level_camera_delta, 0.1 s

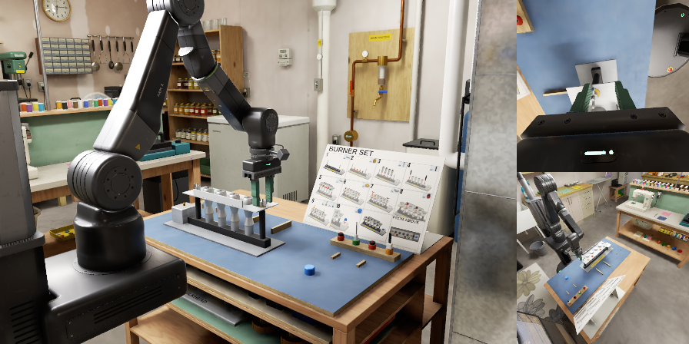R 5 354 1183, -1 100 0, -70 0 -71, 42. Base. Camera 524, 0 22 97, 100 2 0

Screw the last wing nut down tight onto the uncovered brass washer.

R486500489500488500500 B500500500
